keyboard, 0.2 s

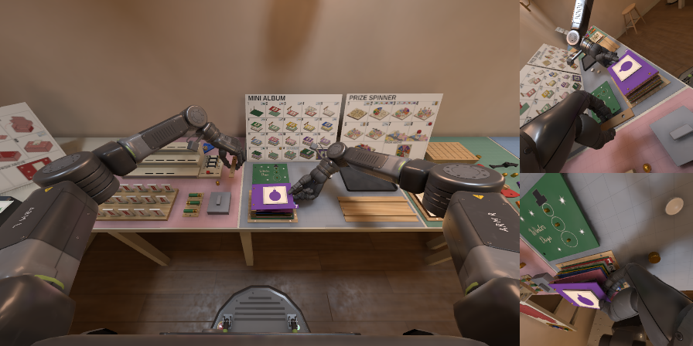R 112 531 366, -87 6 -49, 8 100 -1, 5, tips 14 36 123, 23 57 125, 6 55 123, -10 43 56, -22 41 51. L -103 486 467, 1 100 0, -100 1 0, 14, tips 15 -31 124, 24 -60 126, 7 -61 125, -10 -42 59, -21 -41 54. Base. Head 0 47. Camera 601, 0 75 66, 100 0 0

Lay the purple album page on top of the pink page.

R> i2 l3 z3 middle -1 1 1 L> x14 thumb 0 2 1 ring 0 -1 -1
